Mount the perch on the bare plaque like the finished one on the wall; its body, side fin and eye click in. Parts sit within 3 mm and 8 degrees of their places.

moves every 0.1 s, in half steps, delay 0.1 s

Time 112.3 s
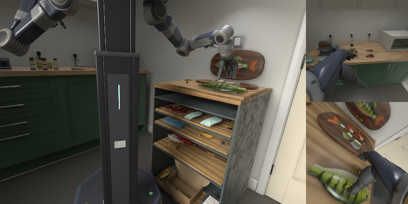C515 R599516457500600500574500567096t515487621i521606623m504609623r488611619l473605602e551475504 L350449502523576560580521444096t515512623i521394624m504394625r487393622l472396602e342485423

R477514470502500501500
R488510485i500503499
Rm500501500l499504497
hold
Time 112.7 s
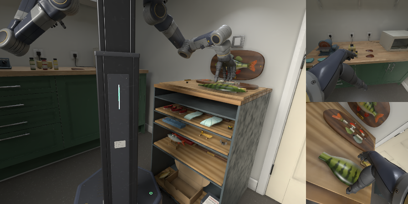C515 R593519450500600500574500567096t515484621i521610622m504610623r488611619l472606601e553477499 L350450502523576560580521444096t515512623i521394624m504394625r487393622l472396602e342485423

hold
R499500497
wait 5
R500500500
hold
hold
hold
R503516499500498500500
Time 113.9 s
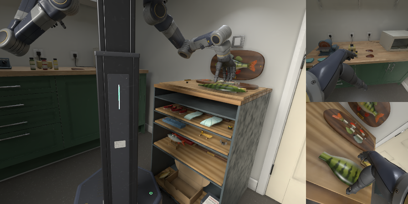C515 R593519450500600500574500567096t515484621i521610622m504610623r488611619l472606601e552477499 L350450502523576560580521444096t515512623i521394624m504394625r487393622l472396602e342485423

R504532501
R504538501499498497500
R502536501
R498530499500500500500
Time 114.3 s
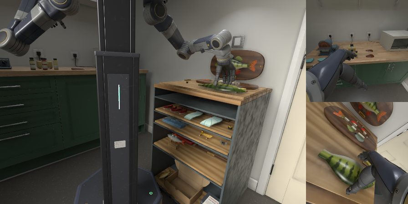C515 R594525450500600500573500568096t515484621i521610622m504610623r488611619l472606601e551480498 L350450502523576560580521444096t515512623i521394624m504394625r487393622l472396602e342485423

R498520499e500502500
R499510497
hold
hold
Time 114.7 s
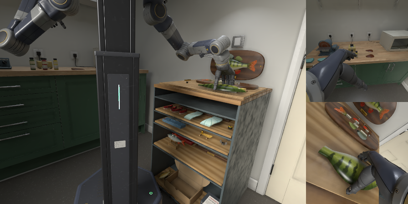C515 R594529450500600500573500568096t515484621i521610622m504610623r488611619l472606601e550481498 L350450502523576560580521444096t515512623i521394624m504394625r487393622l472396602e342485423

Rt500506502i500496502m500495502r500496502l500495503
hold
Rt500505502i500496502m500495501l500495503
Ri500497501m500496500r500497501l500495502
Rt500501501i500498501m500494500r500493501l500495502
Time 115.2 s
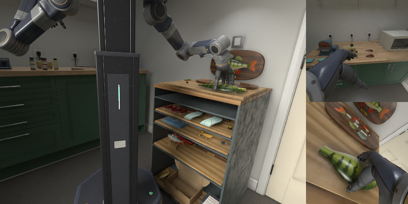C515 R594529450500600500573500568096t515489623i521606624m504606625r488607621l473600605e550481498 L350450502523576560580521444096t515512623i521394624m504394625r487393622l472396602e342485423

Rt500502501i500498501m500494501l500495502
Rm500494501r500495500l499494502
Rt500505501i500498501m500499500r500495500l499494501
Ri500493501l499496500
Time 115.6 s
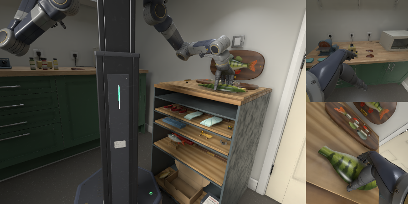C515 R594529450500600500573500568096t515491624i521604625m504600625r488600622l473590609e550481498 L350450502523576560580521444096t515512623i521394624m504394625r487393622l472396602e342485423

Rt500501501r500495500l499503499
Rr500495500
R501500498t499511502i500499500m500497500r500498500l500510497
Rt500530503i500491502m500492500r500497500
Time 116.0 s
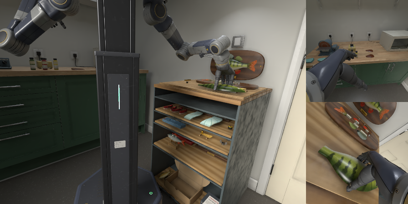C515 R594529450500600500573500568095t516489623i521598626m504600625r488595622l473587610e550481498 L350450502523576560580521444096t515512623i521394624m504394625r487393622l472396602e342485423

Rt501546501i499481503m500488500r500495500
Rt501548498i499476502m500487500r500492501
Ri499475502m500486500
hold
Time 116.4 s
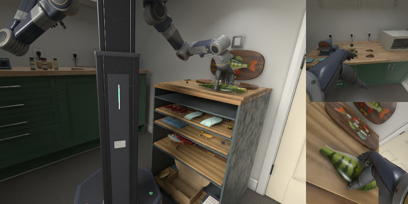C515 R594529450500600500573500568089t516495625i520599626m504599625r487597621l473594607e550481498 L350450502523576560580521444096t515512623i521394624m504394625r487393622l472396602e342485423

Ri500475502
hold
R500492500
R500476500
R508458510
R523444527
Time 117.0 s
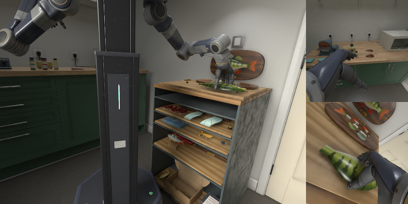C515 R594527450500600500573500568089t517495625i520599626m503599625r487596622l473594607e550480499 L350450502523576560580521444096t515512623i521394624m504394625r487393622l472396602e342485423

R538450552500498500500e499468533
R550470570e491468542
R558486582500498500500t499546498m501486500e483476544
R563494588e479482539
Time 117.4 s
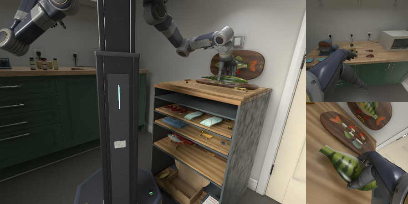C515 R601518461500600500573500569089t517495625i520599626m503599625r487596622l473594607e550474505 L350449502523576560580521444096t515512623i521394624m504394625r487393622l472396602e342485423

R564496591501498498500e482480534
R564496591501496498500e487480527
R563498588e491482520
R563498588e496480517
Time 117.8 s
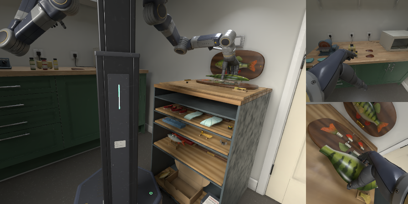C515 R615517481500600500571500570089t516495625i521599626m504599625r487596622l473594607e546470512 L350450502523576560580521444096t515512623i521394624m504394625r487393622l472396602e342485423

R561500585501498498500e501482510
R556500578e505486503
R544504561t498545498r501492501e507490500
R529508536
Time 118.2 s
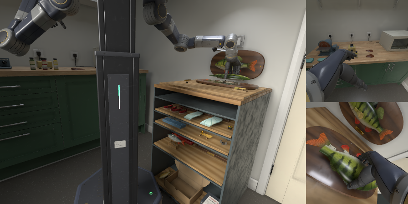C515 R629518500500600500570500571089t516495625i521599626m504599625r487596622l473594607e546466515 L350450503523576560580521444096t515512623i521394624m504394625r487393622l472396602e342485423

R515508517
R506504506
hold
hold
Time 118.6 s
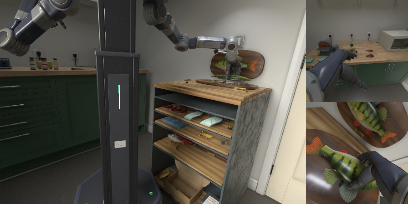C515 R633520506500600500570500571089t515495625i521599626m504599625r488597622l473594607e547466514 L350449502522576560580521444096t515512623i521394624m504394625r487393622l472396602e342485423

hold
R499498497500498500500
hold
hold
hold
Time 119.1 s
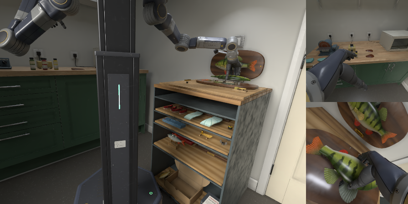C515 R633520506500600500570500572089t515495625i521599626m504599625r488597622l473594607e548466514 L350450502523576560580521444096t515512623i521394624m504394625r487393622l472396602e342485423

hold
hold
R497496498
R498494496t500545498r501492501
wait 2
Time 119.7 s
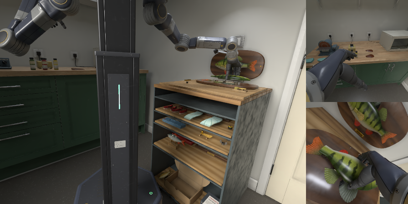C515 R633520506500600500570500572089t515495625i521599626m504599625r488597622l473594607e547466514 L350450503523576560580521444096t515512623i521394624m504394625r487393622l472396602e342485423

hold
R498502499500502500500
R497506501
R497506501500502500500
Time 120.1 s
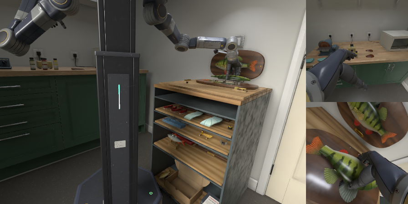C515 R633520506500600500570500571089t515495625i521599626m504599625r488597622l473594607e547466514 L350449502522576560580521444096t515512623i521394624m504394625r487393622l472396602e342485423

R498506499
R498508499t501544498i499474502r500493501
R499508497
R499510497
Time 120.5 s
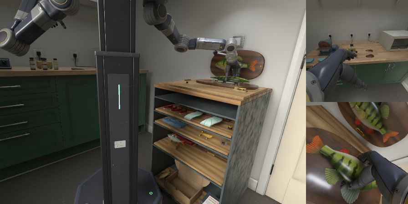C515 R633523507500600500571500571089t515495625i521599626m504599625r488597622l473594607e547467514 L350450502523576560580521444096t515512623i521394624m504394625r487393622l472396602e342485423

R499510497
hold
hold
R499508497t502553495i500470501m500484500r501492500
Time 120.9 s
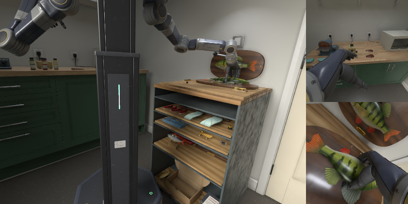C515 R633524507500600500571500571089t516495625i521599626m504599625r487597622l473594607e547468513 L350450502522576560580521444096t515512623i521394624m504394625r487393622l472396602e342485423

R499518497t504568487i499461499m500479499r501490500
R498526496t504571485i499460499m500478499
R498534496i499460499r501489501
R499544497t505574483i500461499m501479499r500490501
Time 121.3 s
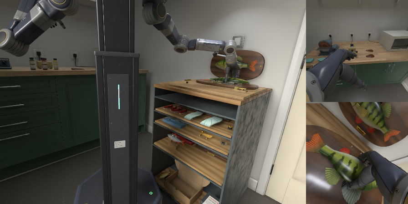C515 R633525507501600500571499571089t516495625i520598626m504598625r488596622l473594607e547469513 L349450502523576561580520444096t515512623i521394624m504394625r487393622l472396602e342485423

R499550497
R498550496
hold
hold
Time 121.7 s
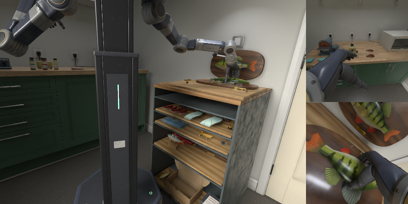C515 R633525507502600500571499570089t516494625i521598626m504598625r487596622l473594607e547469512 L348450502523576561580520444096t515512623i521394624m504394625r487393622l472396602e342485423

hold
R498540496e496506499
R498530496
R498520496
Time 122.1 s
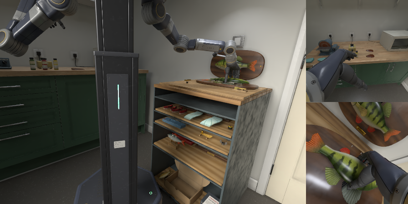C515 R633525507501600500571499570089t516494625i521598626m504598625r487596622l473594607e547469513 L349450502523576561580520444096t515512623i521394624m504394625r487393622l472396602e342485423

R498510496
R498500496
R498494496
R498492496
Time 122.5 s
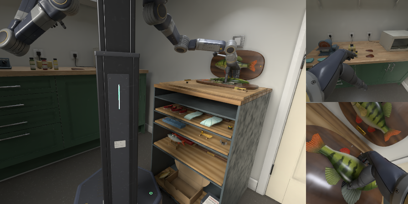C515 R633525507500600499571500571088t516495625i521598626m504598625r487596622l473594607e547468513 L350450503523576560580521444096t515512623i521394624m504394625r487393622l472396602e342485423

hold
R498492496
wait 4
R499496497
R499502497t502557493i499470501m500484499r500493500l500501500
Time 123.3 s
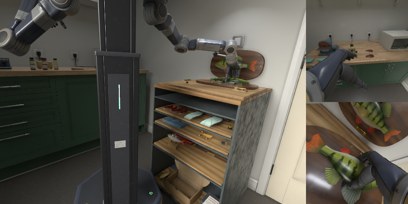C515 R633524507500600500571500571088t516495625i521599626m504598625r487596622l473594607e547468513 L350449503522576560580521444096t515512623i521394624m504394625r487393622l472396602e342485423

Rt500520502i500490502m500495500r500498500
Rt500499500i500501500m500501500r500501500
Rt500498500i500502500m500502500r500502500l500502499
Rt500497499i500502499m500503500r500503500l500503499
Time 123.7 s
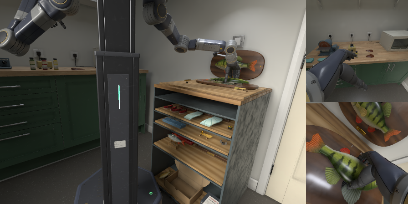C515 R633525507500600500571500571091t517494625i521600626m504600625r487598622l473595607e547468513 L350450502523576560580521444096t515512623i521394624m504394625r487393622l472396602e342485423

Rt500497499i500503499m500504500r500504500l500504498
Rt499493497i500506498m500508499r500510499l499511494
R498500499t499494498i500506498l499509495
hold
